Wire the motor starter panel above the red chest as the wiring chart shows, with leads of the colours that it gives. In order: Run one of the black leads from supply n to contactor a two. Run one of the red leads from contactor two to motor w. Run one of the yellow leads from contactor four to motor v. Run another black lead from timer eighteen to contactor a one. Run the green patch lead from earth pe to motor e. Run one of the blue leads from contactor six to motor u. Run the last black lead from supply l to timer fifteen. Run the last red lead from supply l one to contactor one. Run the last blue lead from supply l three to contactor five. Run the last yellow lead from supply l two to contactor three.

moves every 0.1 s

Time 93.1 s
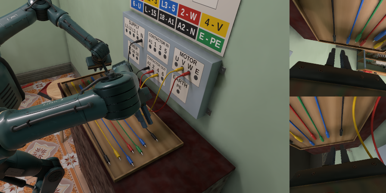C538 R507638377544576452576497565017e485569331 L443640476475576560410503457017e393564468

R518518503495514501500 L509510516501485505500
R515512502497510501500 L508507512501490503500
R510507501499506500500 L505504508501494501500
R505503500 L502501504
L501500501
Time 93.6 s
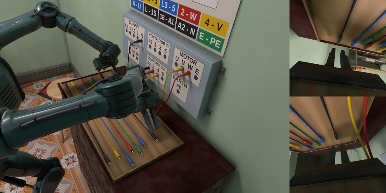C538 R513642378536574444584500554017e484575339 L446643481464574556416500445017e399570465

hold
R500500500500500500500
hold
L500501500
R500504501 L500505500
R501510501 L501510500
R501515501 L501515500
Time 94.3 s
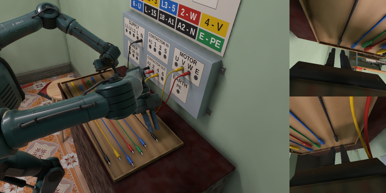C538 R513644378536574444584500554017e484577339 L446645481464574556416501446017e400571465

R501518501 L501518500500501501500
R500516500 L500517500
R500513500 L500513500e503505498
R500508500 L500509499e504502497
R500506500 L501506499
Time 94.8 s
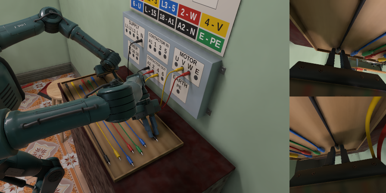C538 R513652378536574444584500554017e484581341 L446652481464574557416500446017e402575464

hold
hold
R500500500500500500483 L500500501500500500483
hold
hold
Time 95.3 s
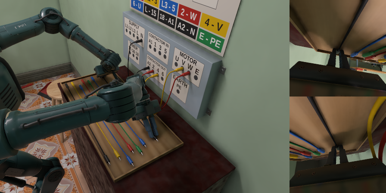C538 R513652378536574444584500554011e484581341 L446653481464574557416500446012e402575463

hold
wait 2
R500494501 L500495499
R499487502500498500500 L500488498499501499500
R497475504502495500500 L502475496499505498500
R495465505503491500500 L503464493499509497500
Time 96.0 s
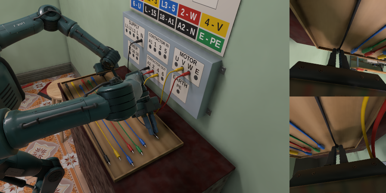C538 R512647379538575445582500557011e484578340 L446648480466575557414500449011e400572464

R495457506505487499500 L504456492499513496500
R494455508505484499500 L503454492499516495500e475466508
R492456510506482499500 L502458493499518494500e473468508
R491460511506481499500 L502464494498519494500e471474509
R491464513506481498500 L502473495498519494500
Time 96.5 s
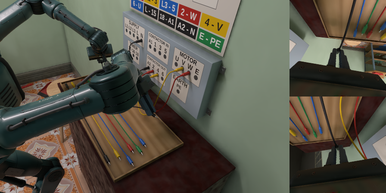C538 R509625383553578467562491578011e484562329 L448626476491578562403509476011e388557468

R489468517506482499500 L503479495498519494500
R487470523506482499500 L505484494499519494500
R484471527506481499500 L506486492499519494500
R481471532507481498500 L508488489498519494500
R479470535507481498500 L509488486498519493500
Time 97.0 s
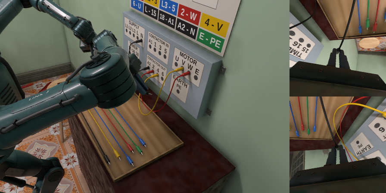C538 R502610394561579492536482592011e482554325 L450618473518579559402518506011e374553473

R478471539506481499500 L510489485498519493500e482498505
R477473540506481499500 L511490484498519494500
R477476541507481498500 L512491483498519494500
R477479540507481498500 L513493482499519494500
R478485539506481498500 L513496483499519493500
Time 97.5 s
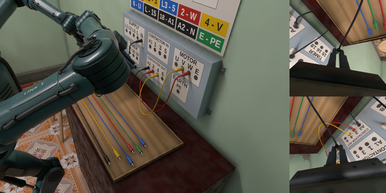C538 R488595416560575525499469595011e479550330 L457612464548576544414531541011e366554476

R481491537506481499500 L514501484498519493500
R487496536507480499500 L516507487498519494500
R494498534507480499500 L520512492498519494500e495513506
R504501532507481498500 L524515498498519494500e498514505
R513501529506482499500 L527515505499518494500e501515505
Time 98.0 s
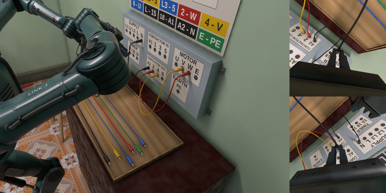C538 R483592434549570553467459585011e480554333 L466616459568570522437541566011e363560479

R521501525505485499500 L529513511499515495500e506513503
R527501522504489499500 L530509515499511496500e511509500
R529501519503494499500 L530505517499507498500e516504497
R527500517501497500500 L527502517e518502496
R521500512 L520501513e515501496
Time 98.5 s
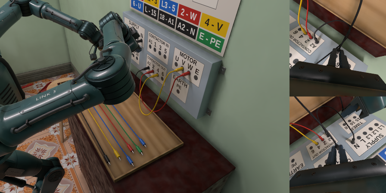C538 R495592445539566564452455575011e482561335 L481620466574566508452545575011e370564479

R514500508 L513500508e510500497
L507500504
hold
L500500500500500499500
hold
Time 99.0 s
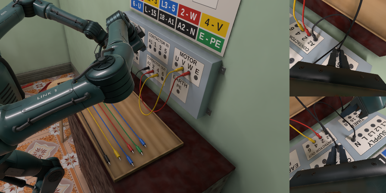C538 R499592448539566564452455575011e481562337 L485620468574566508452545575011e373564478

hold
L500500500
R501500500
hold
hold
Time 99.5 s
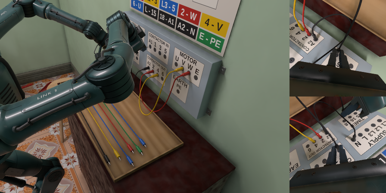C538 R499592448539566564452455575011e481562337 L485620468575566508452545575011e372564478

hold
L500500501
R501500501 L501500502
R501500502 L502500502
R502500502501499500500 L503499502
R503500502 L504499503
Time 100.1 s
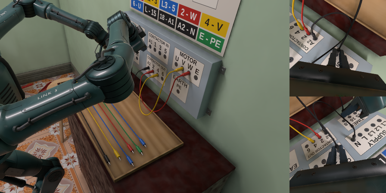C538 R499592448539565565451454575011e481562338 L486620470575566508452545575011e373565478

R504500502 L504499503
R504500503 L505500503
R504500503 L505500503
R505500503 L505500503
R505500503 L504499503
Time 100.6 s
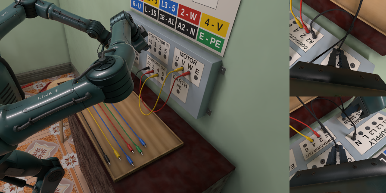C538 R501592450538565565451454575011e481563339 L488620471575566508452546575011e374565478

R506500503 L505500504
R507500503 L506500504
R508500503 L506500505
R508500503 L506500505
R510500504 L507500506
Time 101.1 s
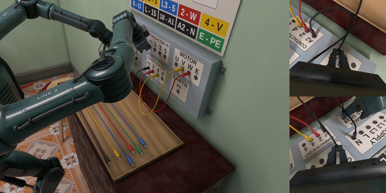C538 R503592450538566565451454574011e481563340 L489619472575566507452545575011e376566477

R511500504 L508500507
R512500504 L509500508501499499500
R513500505 L509500508
R509500503
R506500502 L504500504
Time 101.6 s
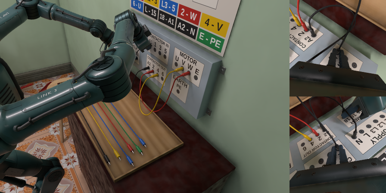C538 R504592451537566565451454574011e481564341 L490620472574567507452545575011e377566477

R504500501 L502500503
R502500501 L500500501
R500500500 L499500500
R498500500 L498500499e499496499
hold
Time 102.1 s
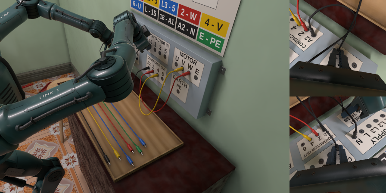C538 R504592451539565565451454575011e481563340 L490620472575566508452545575011e377565477

hold
hold
R499500500500500500510 L499500500500500500510
R500500500500500500506 L499500500500500500506
hold
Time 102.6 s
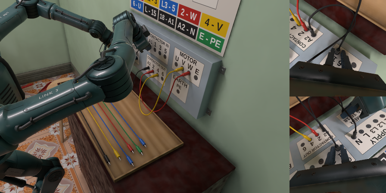C538 R503592451539565565451454575017e481564340 L490620472575565509452545575021e376565477

hold
hold
hold
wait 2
R498497497 L497497500
R495494493 L492494498
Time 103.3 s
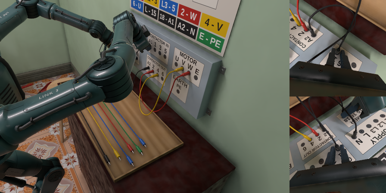C538 R503592451539565565452454575017e481563340 L490619472575566508452545575017e376565477

R487490487e501488487 L483490494
R479488481 L474488489
R468489476 L464489482
R461491474499501501500 L458491477500499501500e467493506
R456492472498504501500 L455492473500496502500e469492504
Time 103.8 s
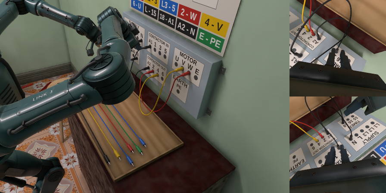C538 R491587440539565565452454575017e482557331 L475614465575566509451545575017e363562480

R456493470497508501500 L455492473500493503500e473492502
R459495467496512501500 L455495475501488504500e481493500
R466498465494516501500 L456497480501484505500e488491498
R477502463493518502500 L461500487501482506500e498489496
R488506461493519502500 L468503494501482507500e505488495
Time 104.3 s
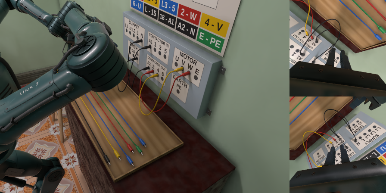C538 R473585425549569552467459585017e477546327 L454612454568570523436541565017e354558479

R501512461494519502500 L477507500501482507500e512489494
R510517460494519502500 L483509506501481507500e516490494
R517521459493519502500 L486512510502481507500
R520525458493519502500 L488514511502481507500
R521529458493519502500 L489516510502481506500
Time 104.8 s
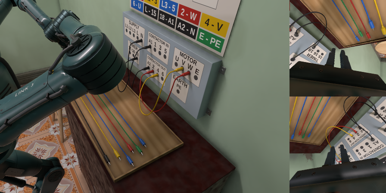C538 R478594402561576523502469595017e478545322 L443617456546576546412530538017e362553477

R522531457494519502500 L489516510501481506500
R521533457494518501500 L489517509501482506500e522499493
R520535458493518501500 L489518509502482506500e523500493
R519536462493518502500 L491519507502482506500e526503492
R517536465494519502500 L492520505501482507500e527506492
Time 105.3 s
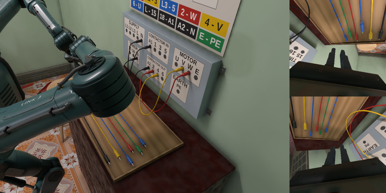C538 R489612381561579494534480592017e482552316 L437626461520578559402519507017e374554474

R515536469494519501500 L494520503501482506500e527506491
R512535473494519501500 L495519501501481506500e528508490
R509534478493518501500 L496519501502481506500e527512491
R508532482493518502500 L497518501502482506500e525514491
R506530486494519502500 L496517502501482506500e522515492
